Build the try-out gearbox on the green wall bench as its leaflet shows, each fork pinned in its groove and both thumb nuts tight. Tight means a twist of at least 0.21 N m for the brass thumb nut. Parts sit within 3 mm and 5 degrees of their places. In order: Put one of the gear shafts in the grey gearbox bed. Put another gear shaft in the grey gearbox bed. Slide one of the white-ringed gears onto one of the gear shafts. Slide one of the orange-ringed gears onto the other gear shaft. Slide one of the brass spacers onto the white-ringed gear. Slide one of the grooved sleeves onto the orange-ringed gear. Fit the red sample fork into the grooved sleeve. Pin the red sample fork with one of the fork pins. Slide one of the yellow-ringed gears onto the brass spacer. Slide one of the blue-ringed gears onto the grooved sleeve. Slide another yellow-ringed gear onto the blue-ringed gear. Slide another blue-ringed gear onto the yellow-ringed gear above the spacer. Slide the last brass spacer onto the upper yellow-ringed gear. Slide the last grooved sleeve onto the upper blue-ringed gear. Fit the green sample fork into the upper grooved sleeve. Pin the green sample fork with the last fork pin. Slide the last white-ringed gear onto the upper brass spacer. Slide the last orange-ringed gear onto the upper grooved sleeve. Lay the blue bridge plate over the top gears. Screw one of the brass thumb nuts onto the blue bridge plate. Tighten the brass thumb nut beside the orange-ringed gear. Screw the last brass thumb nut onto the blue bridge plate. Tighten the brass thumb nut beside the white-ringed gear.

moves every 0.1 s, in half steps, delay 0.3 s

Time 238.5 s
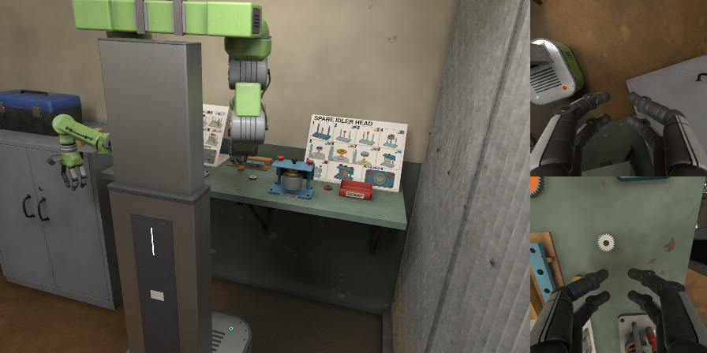C522 R484636628499600499467499406026t518479646i518521646m482521646r482479646e488591554 L309658602500600500420500560023t519520646i518480647m482480647r482519647e378599567

R520518500
R508510499
R502504498
hold
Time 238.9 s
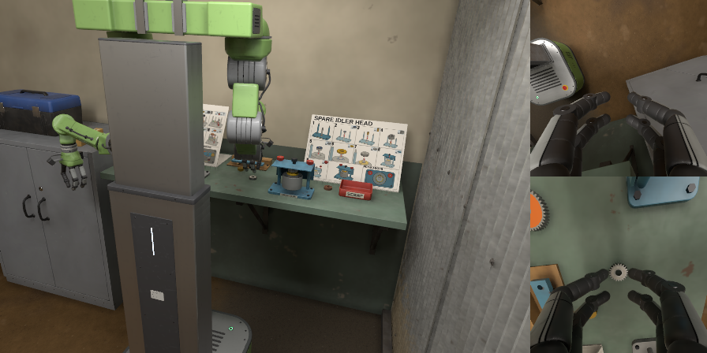C522 R494642629500600500463499407026t518479646i518521646m482521646r482479646e490594554 L309658602500600500420500560023t519520646i518480647m482480647r482519647e378599567

hold
R500510496
R501522494
R501530494
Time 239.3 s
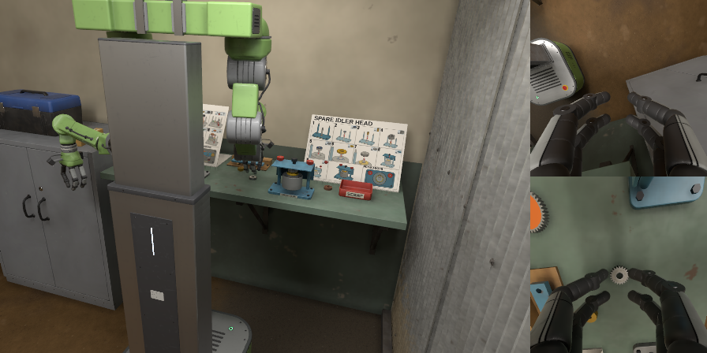C522 R494643629500600500464500407026t518479646i518521646m482521646r482479646e490594554 L309658602500600500420500560023t519520646i518480647m482480647r482519647e378599567

R501532494t500502500i500498500m500498500r500502500
R502526496t500508500i500492500m500492500r500508500
R502518498t500501500i500498500m500498500r500502500
Rt500505499i500492498m500492498r500508498
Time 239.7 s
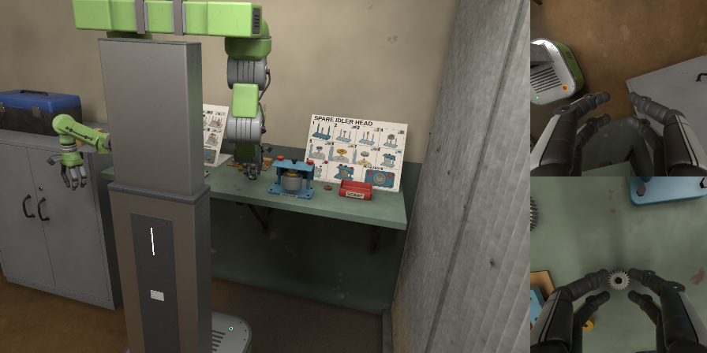C522 R494648628500600500464500407026t518479646i518521646m482521646r482479646e490596553 L309658602500600500420500560023t519520646i518480647m482480647r482519647e378599567

Rt500503500i500497500m500497500r500503500
Ri500496501m500496501r500504501
Rt500503501i500497501m500497501r500503501
Rt500501500i500499500m500499500r500501500
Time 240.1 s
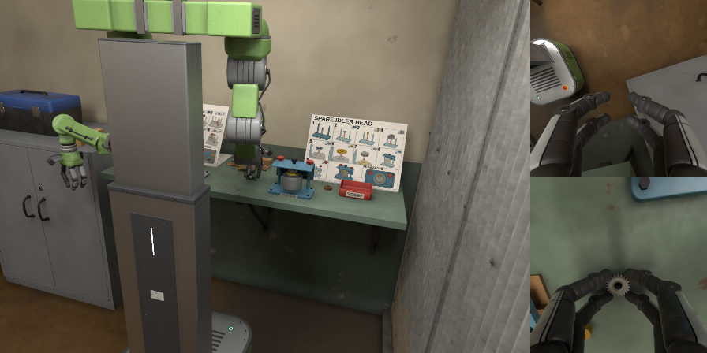C522 R494651628500600500463500407014t518485646i518514646m482514646r482486646e490598552 L309658601500600500420500560023t519520646i518480647m482480647r482519647e378599567

Rt500504498i500494497m500494497r500507497
R500502498t500508496i500488495m500488495r500512495
R500492498t500509496i500487494m500487494r500513494
R496476498
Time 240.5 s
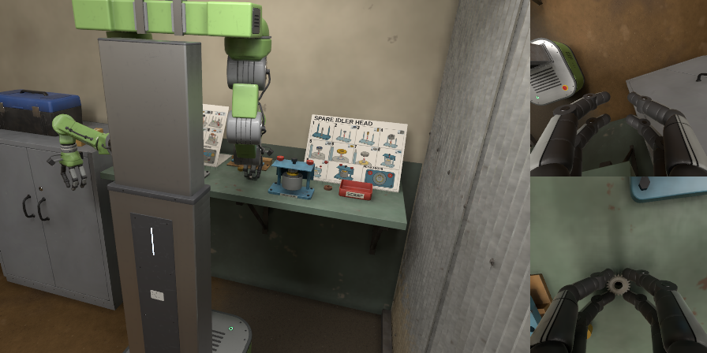C522 R494651628500600500463500407012t518486647i518513647m482514647r482487647e490597552 L309658601500600500420500560023t519520646i518480647m482480647r482519647e378599567

R474456505500502502500
R447444512
R432436520500502500500
R424436523500504500500
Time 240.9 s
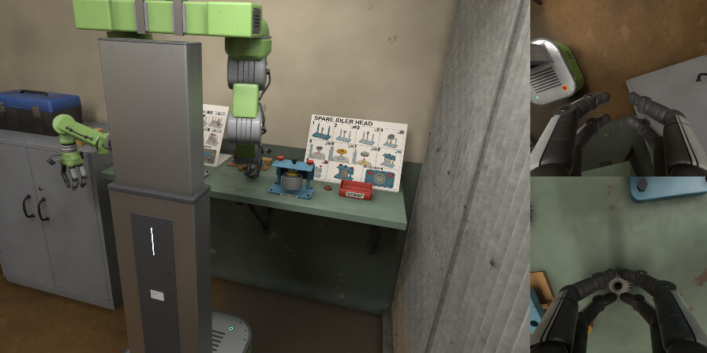C522 R491646629500600500463500407004t519489645i518510645m482509644r482490645e490596553 L310658602500600500420500560023t519520646i518480647m482480647r482519647e378599567

R422436521
R422436521500502500500
R422436519500504500500
R420438519e468448536 Le500502500
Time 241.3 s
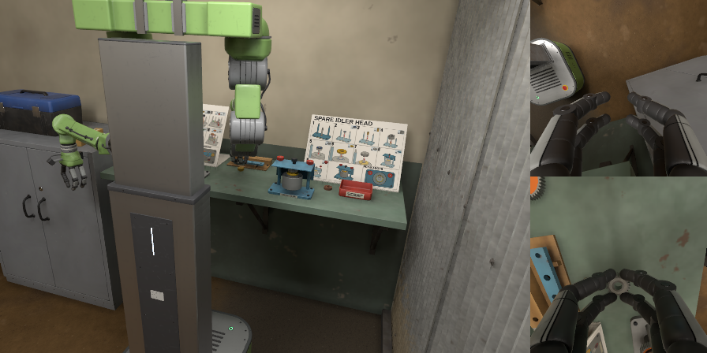C522 R475633634500600500461500408004t519489645i518510645m482509644r482490645e485590560 L309658602500600500420500560023t519520646i518480647m482480647r482519647e378599567

R415442514500502502500
R410450508500502502500
R406464503500504502500
R403472497
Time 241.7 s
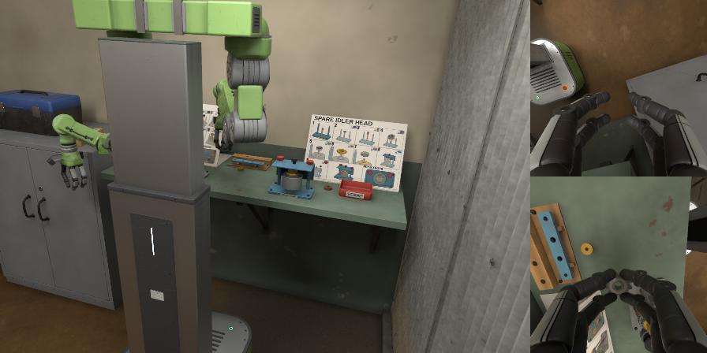C522 R457620638501600500459500409004t519489645i518510645m482509644r482490645e478580568 L309658602500600500420500560023t519520646i518480647m482480647r482519647e378599567

R402482489500502502500
R404490487500504502500
R416496485
R432500487
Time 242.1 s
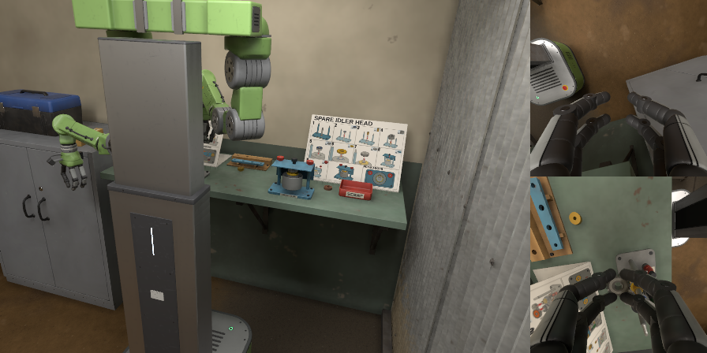C522 R438614639500600500457500410004t519489645i518510645m482509644r482490645e471576572 L309658602500600500420500560023t519520646i518480647m482480647r482519647e378600567

R463506492
R487512495
R500510496
R504504498
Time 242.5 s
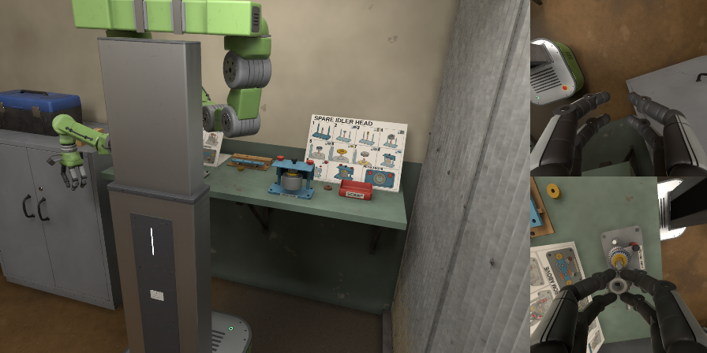C522 R420614636500600500456500410004t519489645i518510645m482509644r482490645e461575575 L309658602500600500420500560023t519520646i518480647m482480647r482519647e379600567

hold
R502500498
hold
hold
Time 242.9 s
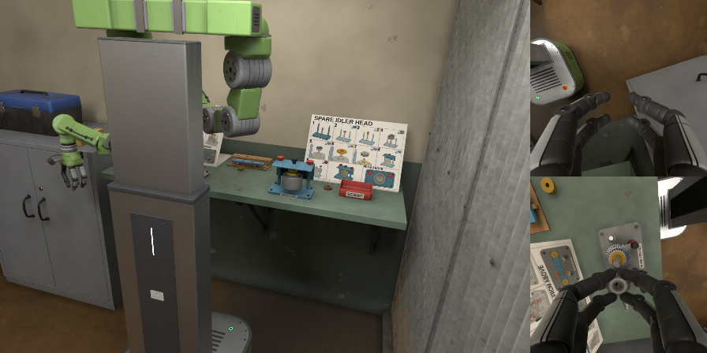C522 R420616636500600500456500410004t519489645i518510645m482509644r482490645e461576575 L310658602500600500420500560023t519520646i518480647m482480647r482519647e379600567

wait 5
R502498496
hold
hold
hold
R509498495
R517498492
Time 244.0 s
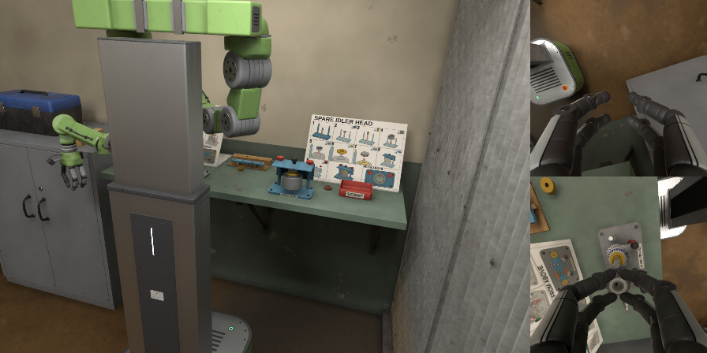C522 R420616636500600500456500410004t519489645i518510645m482509644r482490645e461576575 L309658602500600500420500560023t519520646i518480647m482480647r482519647e378600567

R521500490500502498500
R521500490e511494489 Le498502500
R517504490e509496491
R511508493e505502493
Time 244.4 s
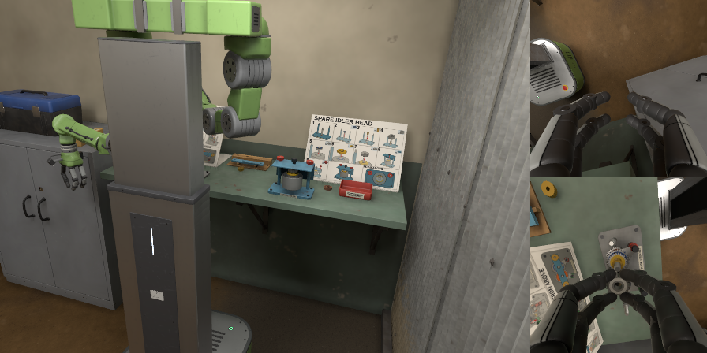C522 R423616635500600500455500411004t519489645i518510645m482509644r482490645e462577573 L309658602500600500420500560023t519520646i518480647m482480647r482519647e378600567

R506512495
R504514498
R502514496
R502510496
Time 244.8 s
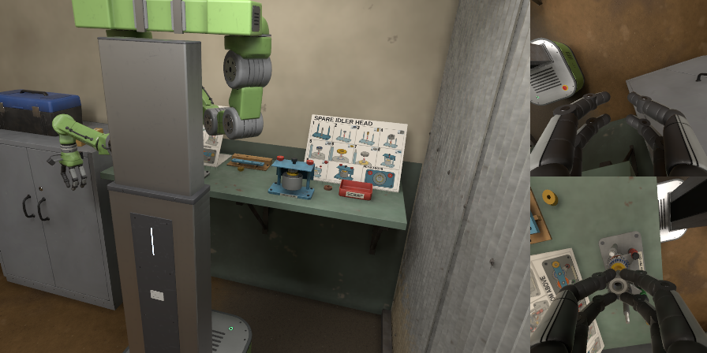C522 R425618634501600500455500411004t519489645i518510645m482509644r482490645e464577572 L309658602500600500420500560023t519520646i518480647m482480647r482519647e378600567

R502510498
R502510498
R500506498
hold
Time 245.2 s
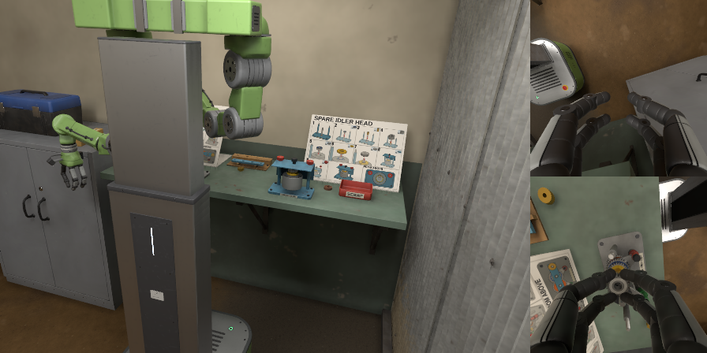C522 R425621634501600500455500411004t519489645i518510645m482509644r482490645e464579571 L309658602500600500420500560023t519520646i518480647m482480647r482519647e378600567

hold
hold
R502510496
R502520496
R502520498
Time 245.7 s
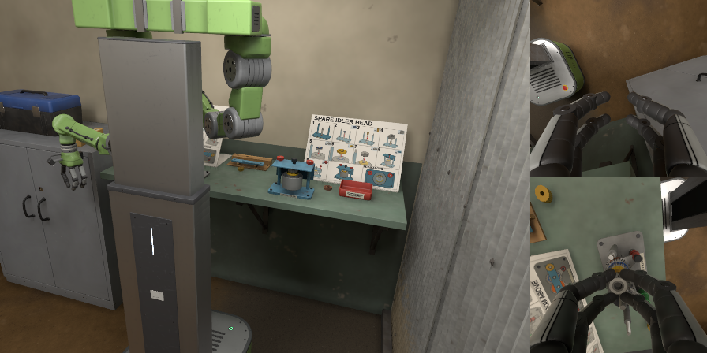C522 R425622634501600500455500411004t519489645i518510645m482509644r482490645e464580571 L309658602500600500420500560023t519520646i518480647m482480647r482519647e378600567

R502514498
R502506498t499502498i500495497m500496498r500506497
Rt499496501i500503500m500504501r500498500
Rt500493501i500508501m500509502r500492501
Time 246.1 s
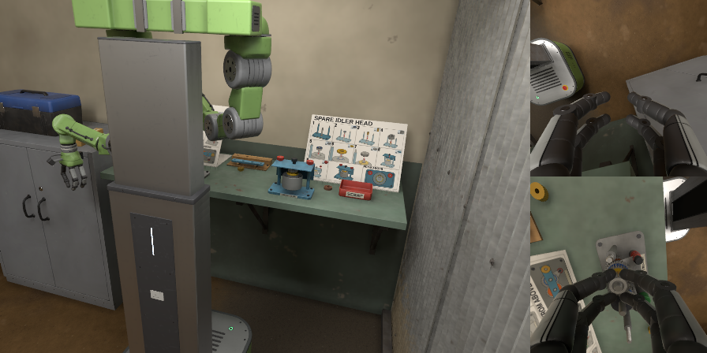C522 R425626634501600500455500411004t519489645i518510645m482509644r482490645e465582571 L309658602500600500420500560023t519520646i518480647m482480647r482519647e378600567

Rt500492502i500509502m500510502r500492502
Rt500493502i500508502m500509502r500492502
Rt500497501i500504501m500504501r500496501
Rt499500500m500501500r500499500
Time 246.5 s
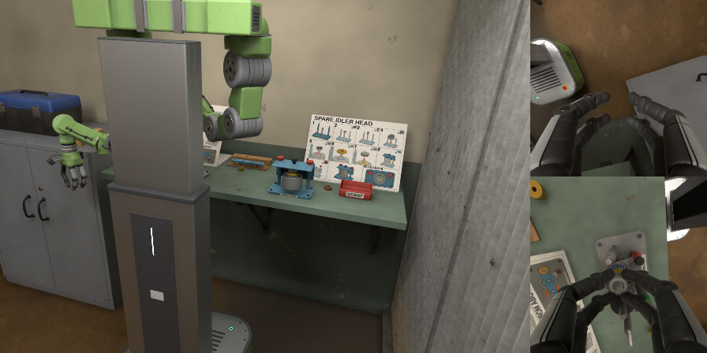C522 R425626634501600500455500411014t519484646i518514645m482514645r482486646e465582571 L309658602500600500420500560023t519520646i518480647m482480647r482519647e378600567

Rt500501500m500499500
Ri500499500
hold
R502496498
R502484498
R504468498t500498500i500503500m500502500r500498500
R512448499t500492500i500508500m500508500r500492500
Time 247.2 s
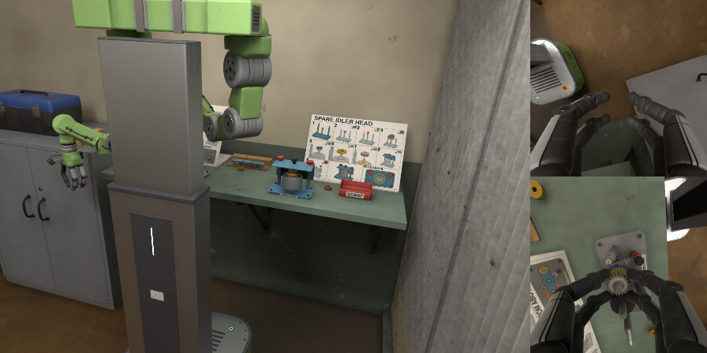C522 R425626634501600500455500411022t519481647i518519647m482519647r482481647e465582571 L309658602500600500420500560023t519520646i518480647m482480647r482519647e378600567

R526440501t500487500i500514500m500513500r500487500
R559458507t500485500i500516500m500516500r500485500
R590484512500502500500
R602500515i500506500
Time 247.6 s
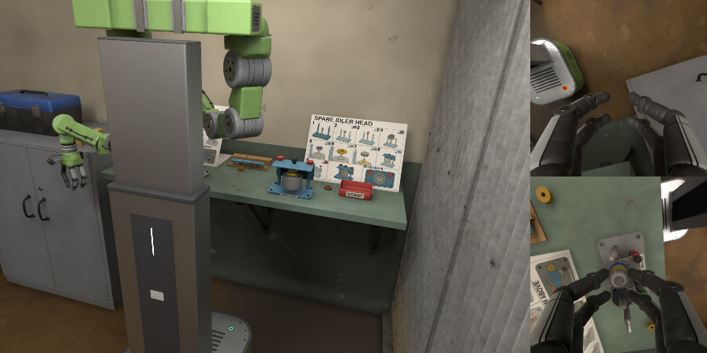C522 R426620634500600500455500411027t519478647i518521647m482521647r482479647e465579571 L309658602500600500420500560023t519520646i518480647m482480647r482519647e378600567

R604506514500502500500r500497500
R602512515500504498500
R602516515
R600522515500502498500
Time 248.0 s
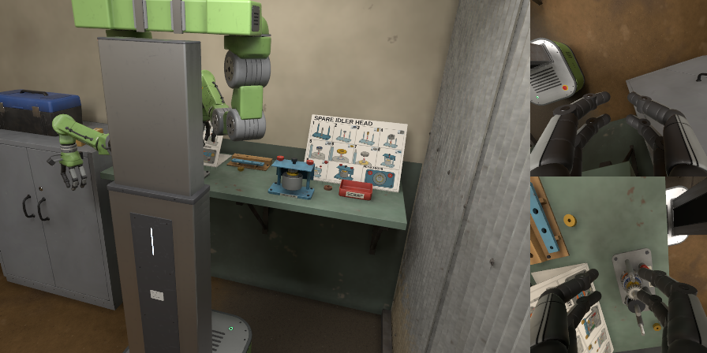C522 R445615637500600500454500411056t519464647i518536647m482536647r482465647e475577569 L310658602500600500420500560023t519520646i518480647m482480647r482519647e378600567

R600524515
R600526513500502500500
R598526513500504500500
R598526515
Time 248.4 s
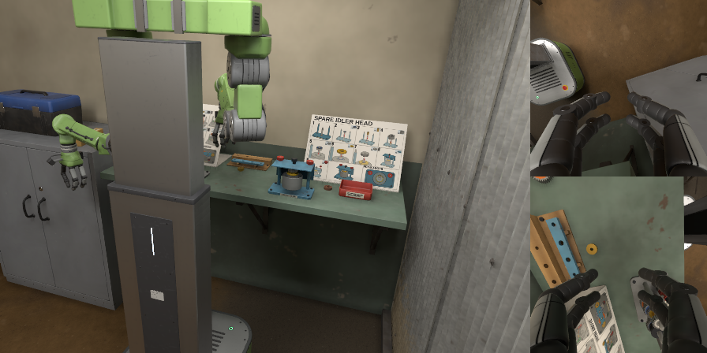C522 R465618640500600500453500412056t519464647i518536647m482537647r482464647e481578569 L309658602500600500420500560023t519520646i518480647m482480647r482519647e378600567

R600526515502502498500
R600526515502502498500
R598526513
R598526513502502500500
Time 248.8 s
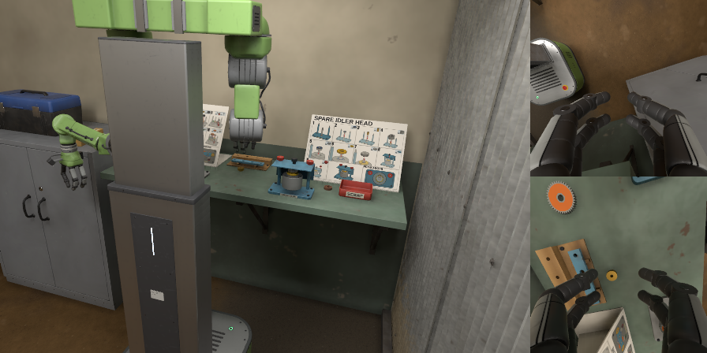C522 R487624644499600499451499413056t519464647i518536647m482537647r482464647e488581570 L309658602500600500420500560023t519520646i518480647m482480647r482519647e378600567

R600526515502504500500
R600526515
R594528514502502498500
R574534510502502498500
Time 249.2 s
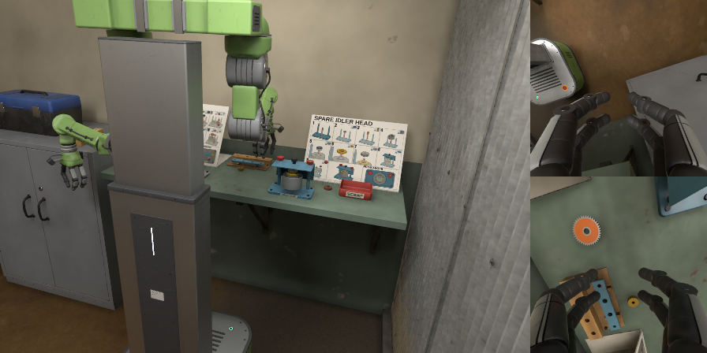C522 R508630647499600499450499414056t519464647i518536647m482537647r482464647e496582573 L309658602500600500420500560023t519520646i518480647m482480647r482519647e378600567

R551538506
R526532501
R508520499
R500510498
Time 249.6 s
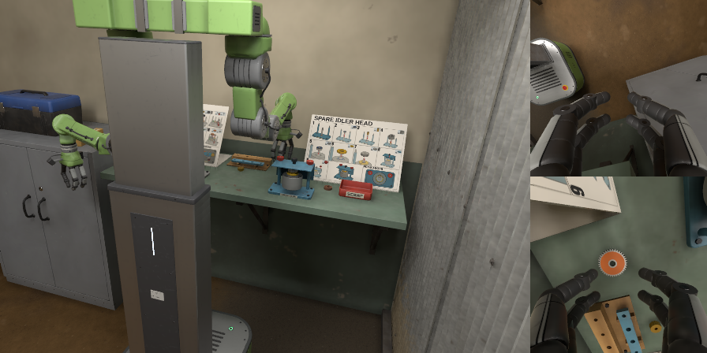C522 R528637651499600499448499414057t519464647i518536647m482537647r482464647e504582578 L310658602500600500420500560023t519520646i518480647m482480647r482519647e378600567

R500504498
R500502498
hold
hold
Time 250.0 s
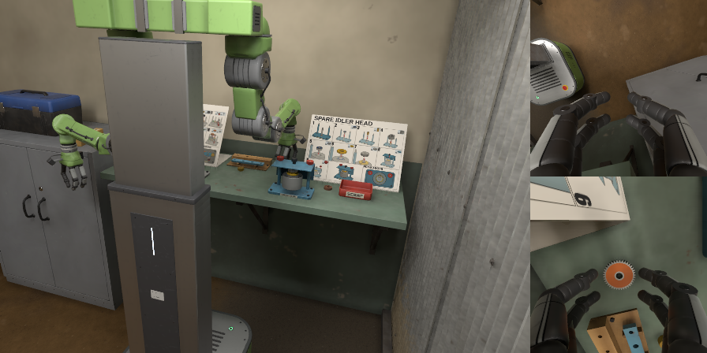C522 R531642651500600500448500415057t519464647i518536647m482537647r482464647e506583578 L309658602500600500420500560023t519520646i518480647m482480647r482519647e378600567

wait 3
R500498498
hold
hold
R500510498
R498520496500502500500
R500528496
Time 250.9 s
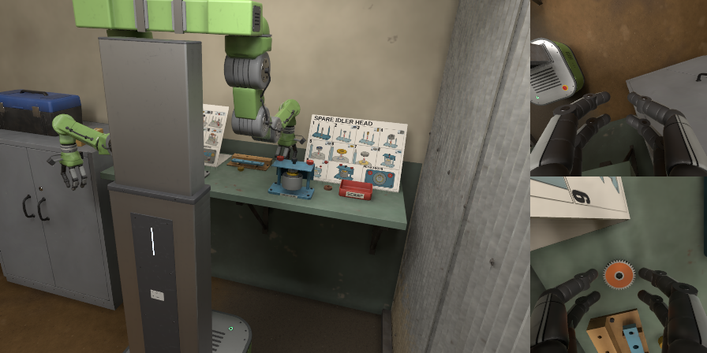C522 R531643651500600500448500415057t519464647i518536647m482537647r482464647e506584578 L309658602500600500420500560023t519520646i518480647m482480647r482519647e378600567

R500532496t500504500i500497500m500497500r500503500
R500526496t500506500i500495500m500492500r500505500
R502518496i500495500m500494500r500505500
R502508498t500506500i500495500m500495500r500505500
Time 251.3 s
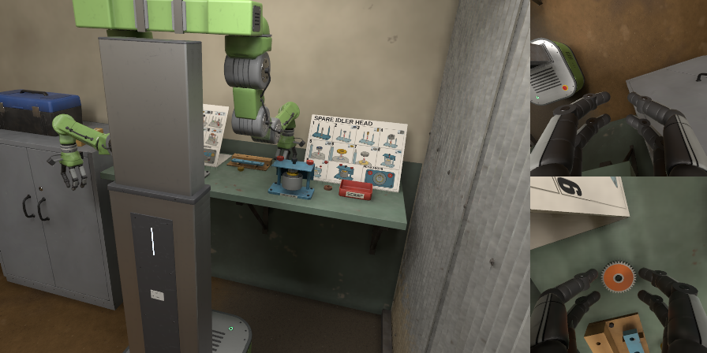C522 R531647651500600500447500415057t519464647i518536647m482537647r482464647e505585578 L309658602500600500420500560023t519520646i518480647m482480647r482519647e378600567

Rt500505500i500495500m500495500r500505500
Ri500495500r500505500
Rt500505498i500494498m500493498r500506498
R500500498t500510496i500487496m500487496r500512496
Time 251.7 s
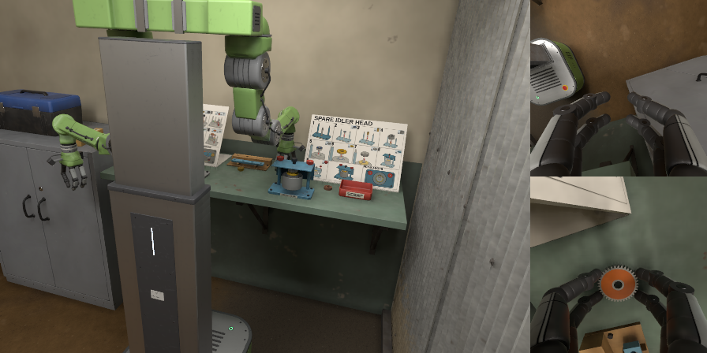C522 R531651651500600500447500415045t519470647i518531647m482531647r482469647e505586578 L309658602500600500420500560023t519520646i518480647m482480647r482519647e378600567

R500490498t500512496i500484495m500484495r500515495
R494476499r500514496
R467464496t500513496i500482495m500483495r500516496
R437458493500502500500
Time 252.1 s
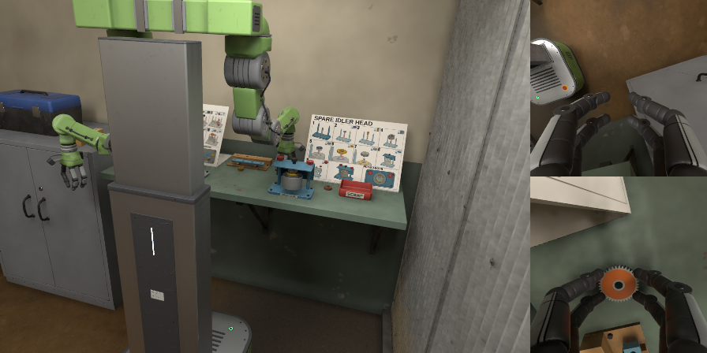C522 R531651651500600500447500415039t519473646i518528646m482527646r482473646e505586578 L309658602500600500420500560023t519520646i518480647m482480647r482519647e378600567

R417458491
R406460490500502500500
R402462491500504502500
R405462493t499511497i500484496m500484496r500515496
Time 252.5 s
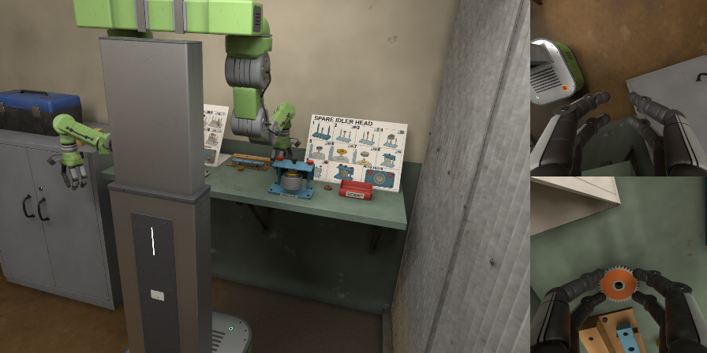C522 R521644650500600500447500415038t519473646i518528646m482527646r482473646e500586575 L310658602500600500420500560023t519520646i518480647m482480647r482519647e378600567

R405462493498502500500
R404462491498504500500
R404462491
R406464490500502502500m500485496r500514496
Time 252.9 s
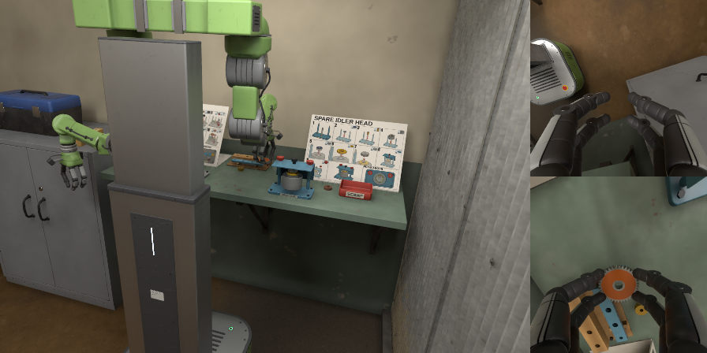C522 R503637649500600501445501416038t519473646i518528646m482527646r482473646e494586572 L309658602500600500420500560023t519520646i518480647m482480647r482519647e378600567

R404462491500502502500
R404462491498504502500
R407460492
R406462490500502502500
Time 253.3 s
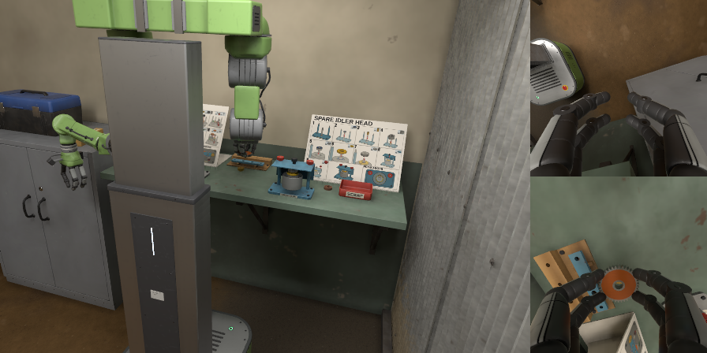C522 R482629647501600501443501418038t519473646i518528646m482527646r482473646e487584572 L309658602500600500420500560023t519520646i518480647m482480647r482519647e378600567

R406462490500504502500
R404464491
R404468491500502500500
R404472489500502500500
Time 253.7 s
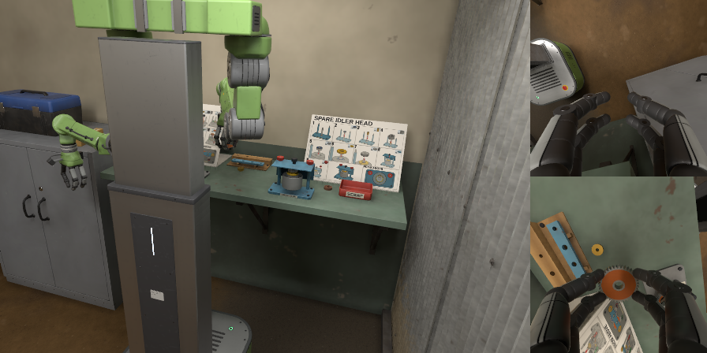C522 R458620646500600500441500419038t519473646i518528646m482527646r482473646e476579574 L309658602500600500420500560023t519520646i518480647m482480647r482519647e378600567

R402478489500504502500
R400484489
R402490491500502502500
R404496491500502502500
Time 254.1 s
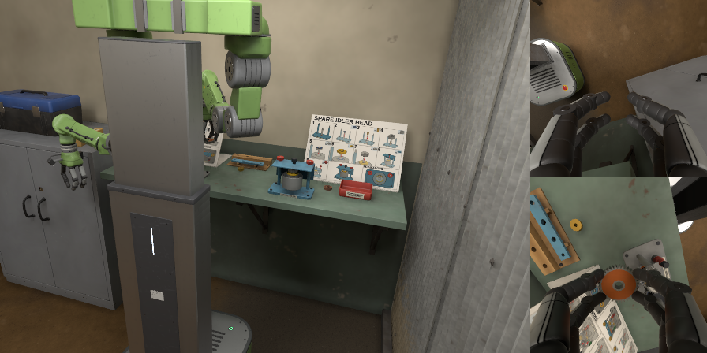C522 R439614644501600500440501420038t519473646i518528646m482527646r482473646e469576577 L309658602500600500420500560023t519520646i518480647m482480647r482519647e378600567

R417500491500502502500
R437502493502502502500
R465508494
R489512495t500510498i500485496r500513497
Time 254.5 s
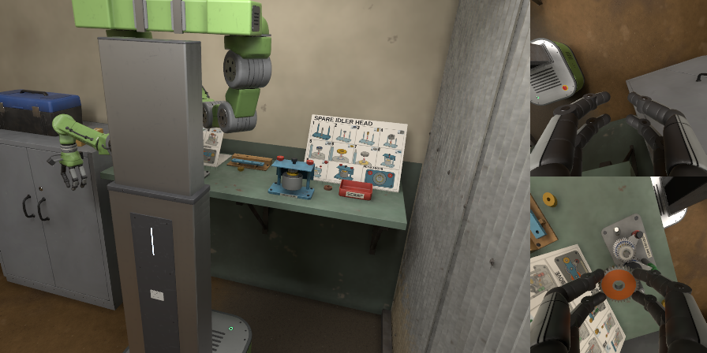C522 R415613643501600499438500422038t519473646i518528646m482527646r482473646e455572582 L309658602500600500420500560023t519520646i518480647m482480647r482519647e379600567

R502508498
R504502498
R502500498i500486496m500486496
Rt499510497i500487496m500487496r500512496
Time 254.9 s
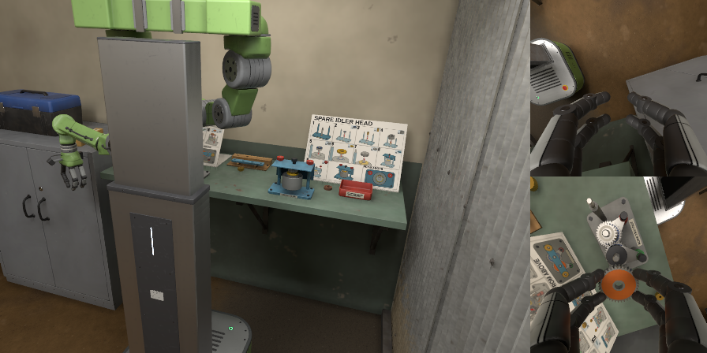C522 R408615642500600500437500422038t519473646i518528646m482527646r482473646e452572582 L309658602500600500420500560023t519520646i518480647m482480647r482519647e379600567

Rt499509498i500488497m500488497r500511497
Rm500489497
Rt500508498r500510498
Ri500489497
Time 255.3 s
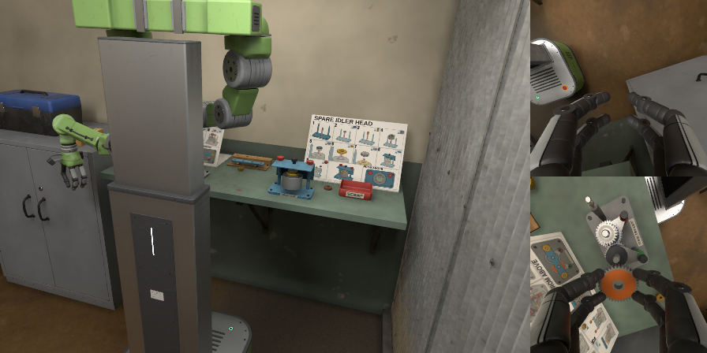C522 R408616642500600500437500422038t519473646i518527646m482527646r482473646e452573582 L309658602500600500420500560023t519520646i518480647m482480647r482519647e378600567

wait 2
R511498491
R521496486
R526498481m500490497
R526500481500500498500
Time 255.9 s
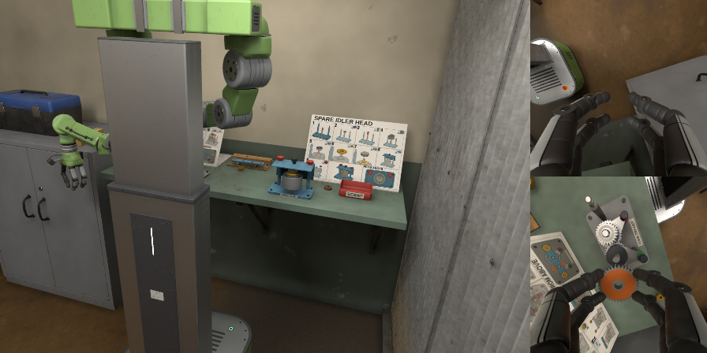C522 R408616642500600500437500422039t519473647i518527646m482527646r482472646e453574581 L309658602500600500420500560023t519520646i518480647m482480647r482519647e379600567

R520504484
R515506490
R509510493
R504510496498500500500
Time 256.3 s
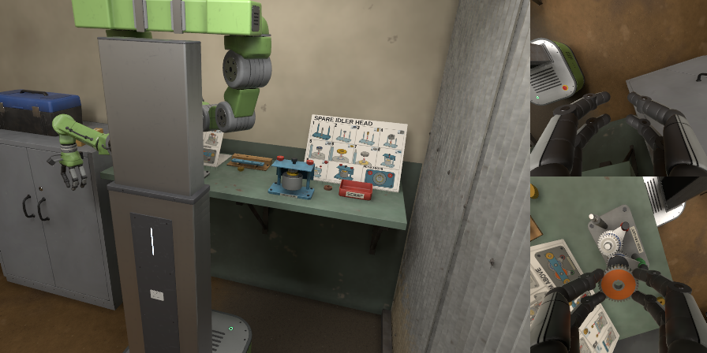C522 R413616639500600501437501422039t519473647i518527646m482527646r482472646e456576578 L310658602500600500420500560023t519520646i518480647m482480647r482519647e378600567

R502512498
R502512498
R502510498
R502508496
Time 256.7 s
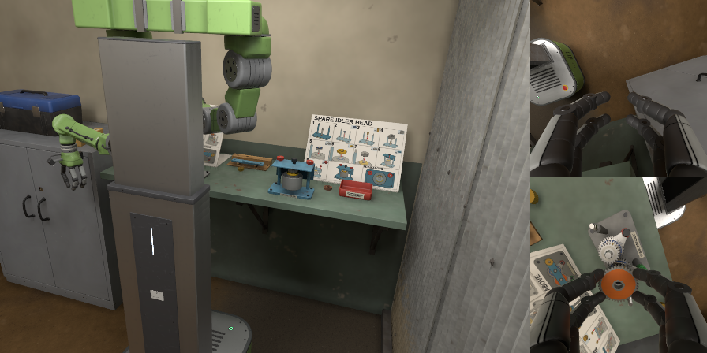C522 R415619638500600499437500422039t519473647i518527646m482527646r482472646e457578577 L309658602500600500420500560023t519520646i518480647m482480647r482519647e378600567

R502504498
R502500498
R502498498
hold
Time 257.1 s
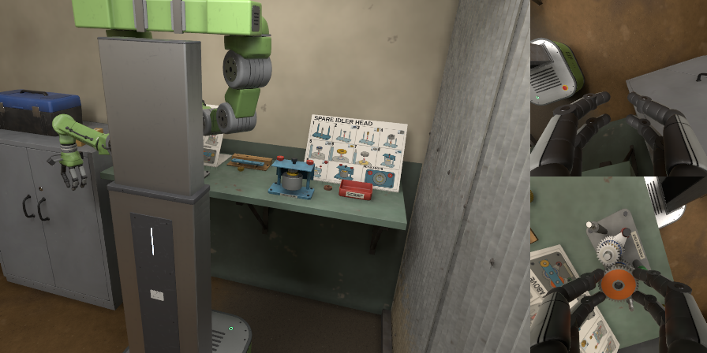C522 R415621638500600499437500422039t519473647i518527646m482527646r482473646e457579577 L309658602500600500420500560023t519520646i518480647m482480647r482519647e378600567

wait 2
R500508498
R500518496
R500518496
R502514498t500507498i500492498m500492498r500508498
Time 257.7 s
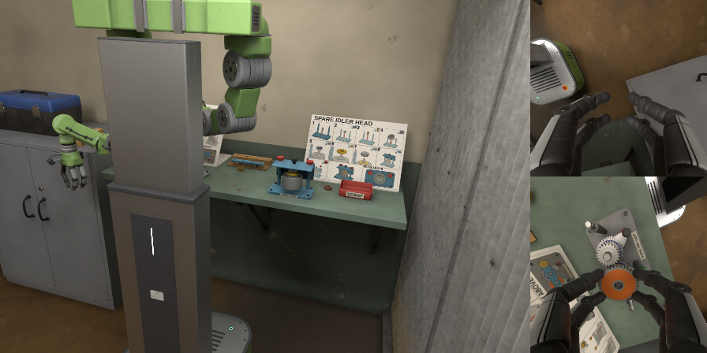C522 R415622638500600499437500422039t519473647i518528646m482527646r482473646e457579577 L309658602500600500420500560023t519520646i518480647m482480647r482519647e378600567

R502508496t500502499i500497499m500497499r500503499
Rt500499500i500501500m500501500r500499500
Rt500499500i500501500m500501500r500499500
Rt500498500i500502500m500502500r500498500
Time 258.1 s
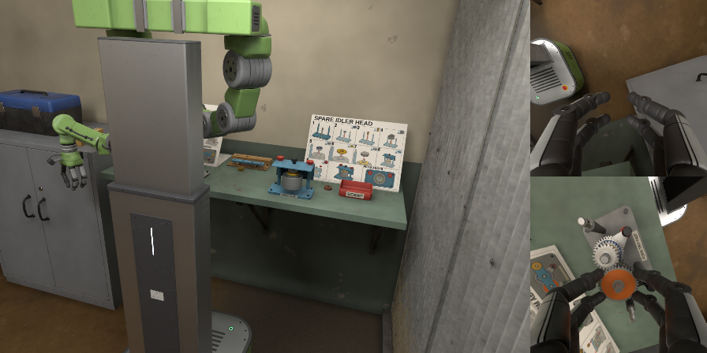C522 R415626638500600499437500422039t519473647i518528646m482527646r482472646e458581576 L309658602500600500420500560023t519520646i518480647m482480647r482519647e378600567

Rt500498500i500502500m500502500r500498500
Rt500495500i500505500m500505500r500495500
hold
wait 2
Rt499500500m500501501
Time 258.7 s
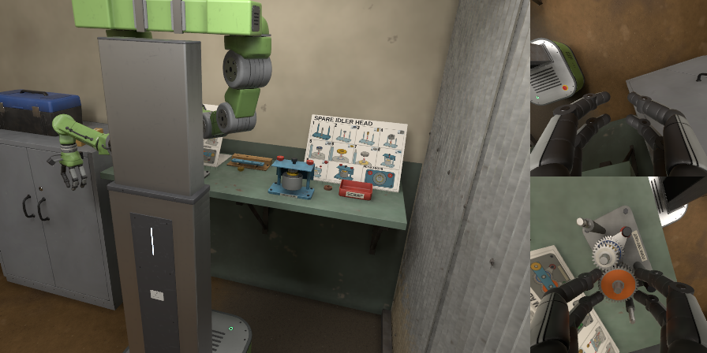C522 R415626637500600499437500422048t519468647i518532646m482531646r482468646e458581576 L309658602500600500420500560023t519520646i518480647m482480647r482519647e378600567

Ri500500501
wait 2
R502482498
R502462498t500503500i500497500m500497500r500502501
R506438501t500505500i500495500m500495500r500504501
R519428504t500505500i500495500m500495500r500505500
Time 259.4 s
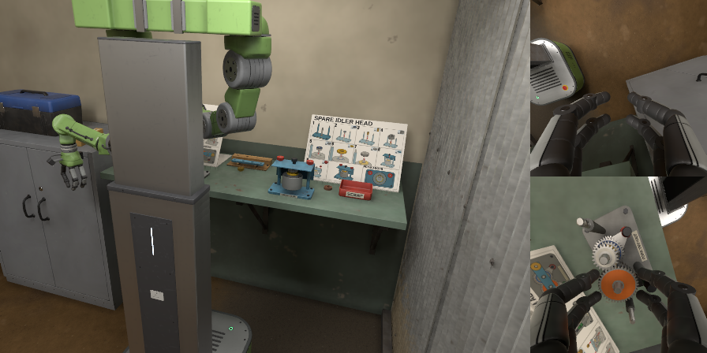C522 R415625637500600499437500422052t518466647i518534647m482534647r482466646e458581576 L309658602500600500420500560023t519520646i518480647m482480647r482519647e378600567

R550456517500494500500t500505500i500494500m500495500r500505500
R580498529500486500500t500502499i500496499m500496499r500504499
R595522536500484500500t500508498i500488497m500488497r500512497
R597530537500486500500t500502499i500497499m500497499r500503499
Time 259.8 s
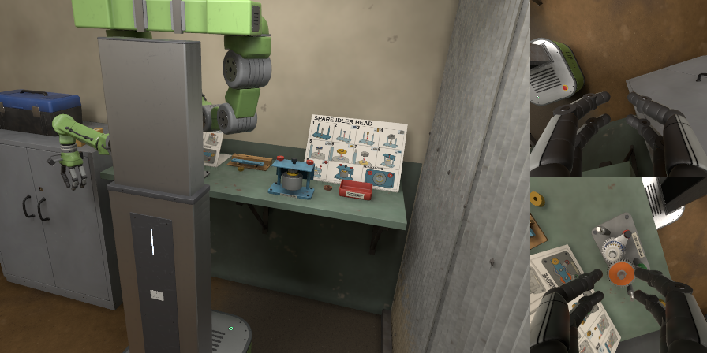C522 R419613640500600500438500421042t518471647i518529647m482529647r482470647e459575578 L309658601500600500420500560023t519520646i518480647m482480647r482519647e378600567

R597534537500486498500t500507499i500491498m500491498r500509498
R595534538500484498500t500497501i500505501m500505501r500496501
R595534536502484500500
R595534536502486500500r500495502
